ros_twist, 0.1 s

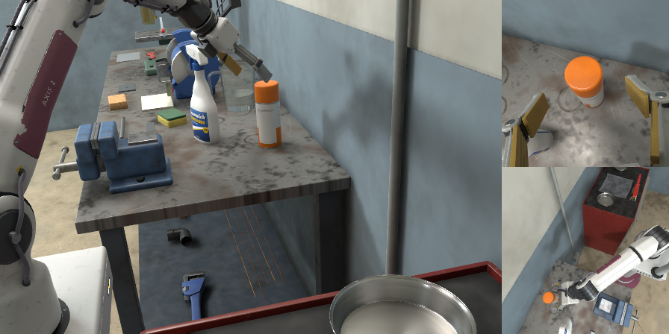R 525 593 213, 58 31 -75, 47 -88 0, 107. Camera 283 -650 521, 16 90 -41, 98 -21 -8

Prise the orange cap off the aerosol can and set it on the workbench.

twist: {linear: {x: 0.013, y: 0.011, z: -0.036}, angular: {x: 0.00, y: 0.00, z: 0.00}}
gripper: {position: 0.106}
